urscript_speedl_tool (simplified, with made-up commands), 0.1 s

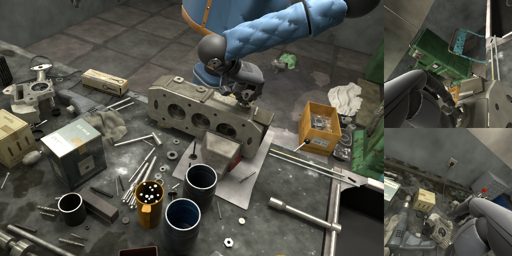R -236 280 800, 0 100 0, -87 0 -49, 96, tips 17 -13 122, 29 106 123, 6 107 125, -18 107 121. L 197 464 652, 9 95 30, -96 17 -24, 2, tips 16 -34 123, 25 -61 125, 6 -45 63, -14 -43 57. Camera 647, 6 68 73, 100 -9 0

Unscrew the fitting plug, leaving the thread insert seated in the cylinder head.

right: speedl(in_tool([0.000, 0.000, 0.000, 0.00, 0.00, 0.00]), a=5)
right: rq_move(0)
right: set_thumb([0.000, 0.000, 0.000])
right: set_index([0.000, 0.000, 0.000])
right: set_middle([0.000, 0.000, 0.000])
right: set_ring([0.000, 0.000, 0.000])
left: speedl(in_tool([0.005, 0.003, -0.005, -0.48, -0.30, -1.73]), a=5)
left: rq_move(255)
left: set_thumb([0.000, -0.009, -0.010])
left: set_index([0.000, 0.001, -0.010])
left: set_middle([0.000, 0.000, 0.000])
left: set_ring([0.000, 0.000, 0.000])
